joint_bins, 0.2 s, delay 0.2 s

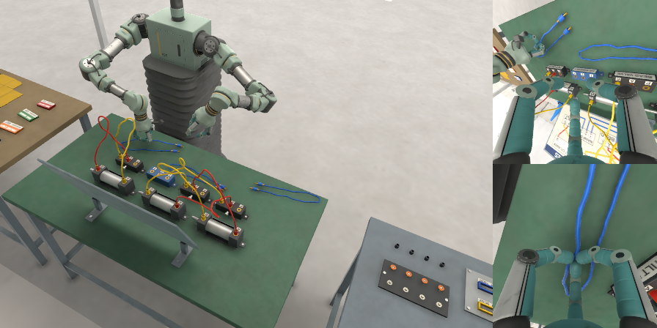R joints 78 10 -107 100 -131 85 -115, 411 22 30, 0 2 -100, 100 8 0, 4, tips 0 -11 132, 9 6 132, -7 5 131. L joints 31 65 -12 112 134 -111 0, 431 332 239, 19 -51 -84, -29 79 -55, 40, tips 0 28 147, 24 -14 147, -24 -14 147. Torso joints 437. Base. Camera 1392 1015 1234, -64 -28 -71, -45 89 6

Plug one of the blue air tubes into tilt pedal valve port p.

131 137 150 139 131 141 166 0 128 128 128 128 128 128 128 128 128 128 128 128 128 128 128 128 71 128 128 128 128 128 128 128 128 128 128 128 128 128
